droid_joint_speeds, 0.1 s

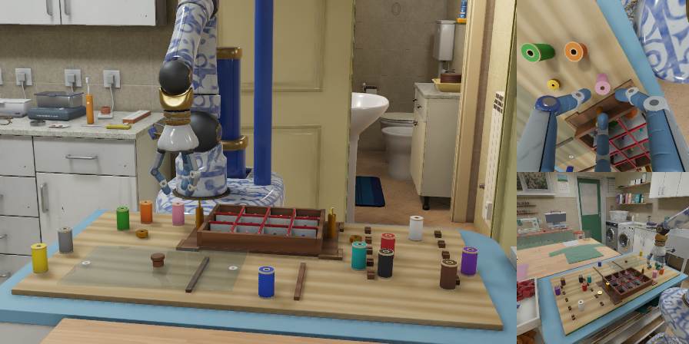R joints 5 -6 8 133 2 54 -114, 341 19 103, -1 1 -100, -43 90 1, 42, tips 0 -29 147, 25 15 147, -25 15 147. Torso joints 478. Base. Camera 1690 409 501, -96 -15 -25, -15 99 1

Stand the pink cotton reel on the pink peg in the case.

[0.03, 0.06, -0.03, 0.07, -0.02, -0.12, 0.01, 0.70, 0.000, 0.000, 0.000, 0.000, 0.000, 0.000, 0.000, 0.000, 0.000, 0.000, 0.000, 0.000, 0.00]
